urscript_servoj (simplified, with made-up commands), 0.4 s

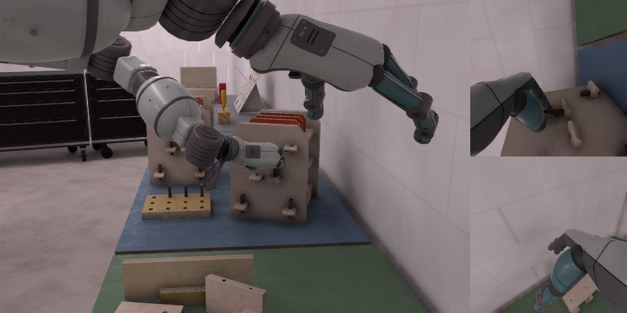R joints 117 61 -105 85 67 -40 97, 905 -433 456, 48 51 -72, 73 -69 0, 119, tips 21 -14 152, 34 129 154, 9 130 155. L joints 95 34 -113 83 1 -73 47, 903 291 184, 42 82 -39, -91 39 -16, 0, tips 21 -43 153, 24 -72 155, 9 -56 79. Torso joints 541. Base. Camera 704 -1005 565, 7 96 -26, 100 -7 -1
right: servoj([2.0500, 1.0663, -1.8326, 1.4792, 1.1614, -0.6943, 1.6855])
right: rq_move(0)
right: set_thumb([0.021, -0.014, 0.152])
right: set_index([0.034, 0.129, 0.154])
right: set_middle([0.009, 0.130, 0.155])
left: servoj([1.6567, 0.5868, -1.9673, 1.4516, 0.0261, -1.2761, 0.8263])
left: rq_move(255)
left: set_thumb([0.021, -0.043, 0.153])
left: set_index([0.024, -0.072, 0.155])
left: set_middle([0.009, -0.056, 0.079])
set_torso([0.541])
set_base([0.000, 0.000, 0.0000])

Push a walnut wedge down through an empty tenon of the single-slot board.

right: set_index([0.034, 0.130, 0.154])
left: rq_move(246)
left: set_thumb([0.021, -0.041, 0.153])
left: set_index([0.023, -0.076, 0.155])
left: set_middle([0.009, -0.055, 0.084])
